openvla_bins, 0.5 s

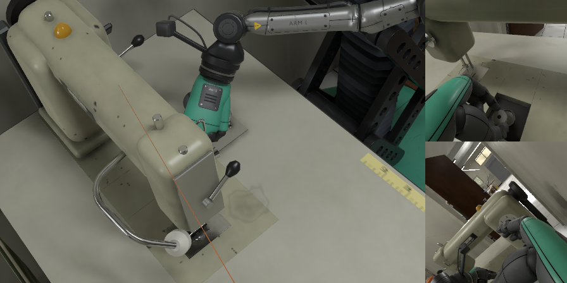R -61 -324 1046, 25 82 -52, -97 25 -7, 96, tips 15 -12 123, 21 106 124, 4 106 125, -13 107 122, -28 104 102. L -53 -4 1042, -30 50 81, 10 -83 55, 10, tips 16 -29 124, 15 -64 125, 6 -45 63, -10 -42 57, -22 -42 51. Camera 1645, -12 -56 -82

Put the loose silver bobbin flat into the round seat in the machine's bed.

128 128 128 128 128 128 255 128 128 128 128 128 128 128 128 128 128 128 128 128 128 128 121 149 144 128 126 126 0 127 126 128 128 129 127 128 128 128 128 128 128 128 128 128
